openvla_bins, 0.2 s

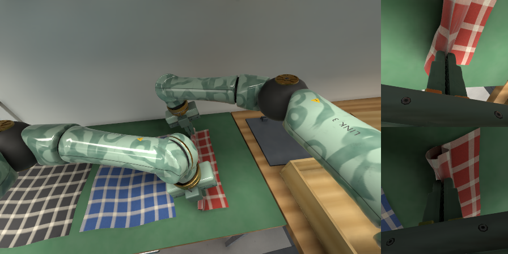R 1 18 592, 31 64 71, 94 -32 -11, 2. L 31 186 430, 30 62 72, 94 -33 -11, 2. Base. Head -10 46. Camera 493, 0 -69 -72

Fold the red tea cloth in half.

122 133 132 129 132 124 2 122 133 132 129 132 124 9 128 128 128 128 128
